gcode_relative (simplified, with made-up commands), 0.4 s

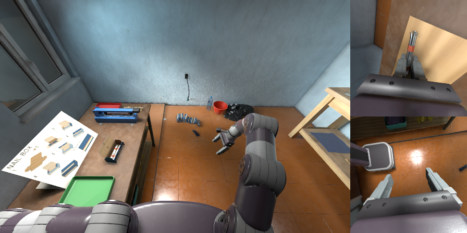R 506 -266 117, -2 42 -91, 100 6 0, 88. L 29 836 28, -8 36 -93, 20 -91 -36, 17. Base. Camera 24 2 850, 72 2 -69, 3 -100 0

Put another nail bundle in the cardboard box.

T1 G91 G1 X0.0 Y0.9 Z0.2
T2 G91 G1 X3.8 Y-6.4 Z20.8 A-0.2 B0.1 C-0.2 S11.1
